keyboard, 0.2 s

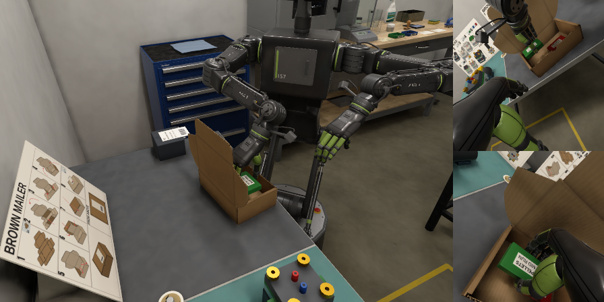R 44 593 713, 1 100 0, -84 0 -54, 45, tips 16 16 125, 22 75 126, 5 75 125, -13 75 121, -28 71 109. L 318 530 773, -1 100 -2, 89 1 45, 96, tips 15 12 123, 21 -106 124, 4 -106 125, -12 -107 122, -28 -105 102. Base. Camera 687, -2 56 83, 100 3 0

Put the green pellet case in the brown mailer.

R> a1 f38 s1 x15
